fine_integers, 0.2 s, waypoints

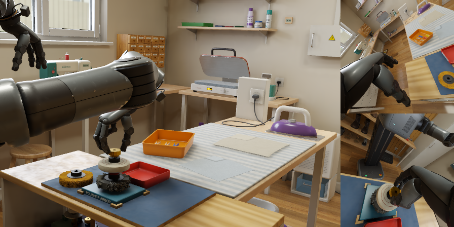R 579 -228 987, -1 0 -100, -69 72 1, 31, tips 17 22 123, 26 69 125, 6 70 125, -13 42 57. L 616 75 1192, 0 0 -100, -100 0 0, 96, tips 17 13 122, 29 -106 123, 6 -107 125, -18 -107 121. Camera -351 -669 1291, 94 29 -19, 30 -95 4
57924,-22846,98710,11638,-29104,-67,3113,1684,2172,12337,2554,6914,12470,560,6956,12490,-1350,4228,5681,61646,7501,119232,22213,-22196,-4,9600,1691,1266,12196,2906,-10597,12349,560,-10690,12459,-1799,-10700,12100

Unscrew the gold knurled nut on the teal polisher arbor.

57876,-22775,98690,6677,-30632,-85,3502,1684,1972,12337,2554,7214,12471,560,7256,12490,-1328,4152,5746,61604,7448,119251,22217,-22195,-1,9600,1691,1266,12195,2906,-10597,12349,560,-10690,12459,-1799,-10700,12100
